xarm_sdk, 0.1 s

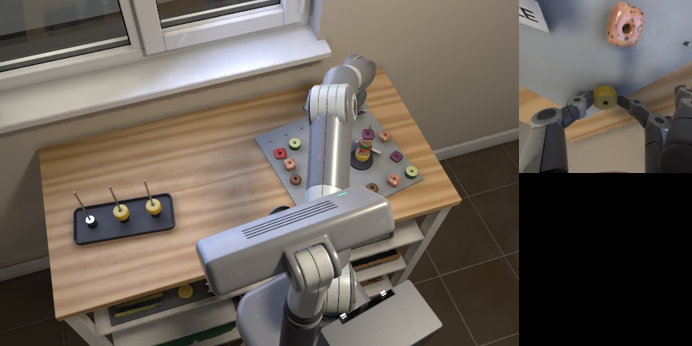R 646 -486 883, 27 -12 -96, 67 73 10, 39, tips 0 -33 175, 30 117 163, 0 29 177, -30 116 164. Base. Camera -228 314 2266, 48 -26 -84, -48 -88 0
arm.set_servo_cartesian([646.3, -485.9, 883.1, 174.1, 16.1, 135.8])
arm.set_gripper_position(216)
arm.move_thumb(0.0, -32.6, 175.3)
arm.move_index(30.3, 116.5, 163.4)
arm.move_middle(0.0, 29.5, 177.4)
arm.move_ring(-30.3, 116.3, 163.7)
base.move(0.0, 0.0, 0.0)

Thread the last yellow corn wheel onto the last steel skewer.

arm.set_servo_cartesian([643.0, -482.2, 904.0, 174.0, 16.1, 135.7])
arm.set_gripper_position(133)
arm.move_thumb(0.0, -24.7, 173.4)
arm.move_index(30.3, 108.6, 168.9)
arm.move_middle(0.0, 18.7, 174.5)
arm.move_ring(-30.3, 108.4, 169.1)
base.move(0.0, 0.1, 0.0)
